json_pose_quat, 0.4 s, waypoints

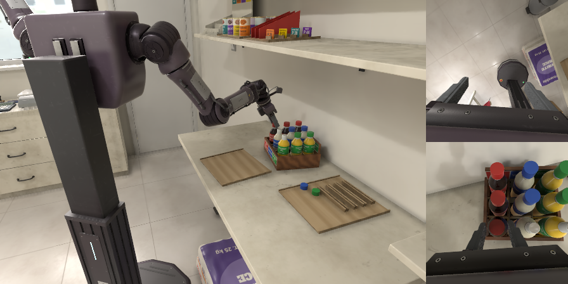R 568 -555 163, 20 -42 -88, -90 -43 0, 42. L 432 298 507, 0 0 -100, 0 -100 0, 110. Base. Camera -700 -606 647, 87 26 -42, 27 -96 -4
{"right": {"position": [0.568, -0.555, 0.163], "rotation": [0.127, 0.820, -0.519, 0.205], "gripper": 0.042}, "left": {"position": [0.432, 0.298, 0.507], "rotation": [0.000, -1.000, 0.000, 0.001], "gripper": 0.110}, "base": [0.000, 0.000, 0.000]}

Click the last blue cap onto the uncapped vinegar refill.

{"right": {"position": [0.549, -0.560, 0.203], "rotation": [0.136, 0.796, -0.555, 0.199]}, "left": {"position": [0.433, 0.299, 0.506], "rotation": [0.000, -1.000, 0.001, 0.000]}}
